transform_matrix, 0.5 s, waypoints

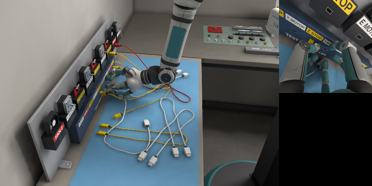R 723 -230 57, 89 -31 -33, -41 -86 -31, 44, tips 0 -29 146, 27 -9 146, 18 24 147, -18 25 146, -29 -9 146. Camera 723 708 688, -10 -80 -59, -99 14 -1
matrix: 0.192 -0.410 0.892 0.723 -0.410 -0.859 -0.307 -0.230 0.892 -0.307 -0.333 0.057; gripper: 0.044; thumb: 0.000 -0.029 0.146; index: 0.027 -0.009 0.146; middle: 0.018 0.024 0.147; ring: -0.018 0.025 0.146; little: -0.029 -0.009 0.146

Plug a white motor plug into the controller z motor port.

matrix: 0.094 -0.354 0.931 0.712 -0.356 -0.885 -0.300 -0.226 0.930 -0.303 -0.209 0.047; gripper: 0.031; thumb: 0.000 -0.023 0.147; index: 0.022 -0.007 0.146; middle: 0.013 0.018 0.147; ring: -0.014 0.019 0.146; little: -0.022 -0.007 0.146
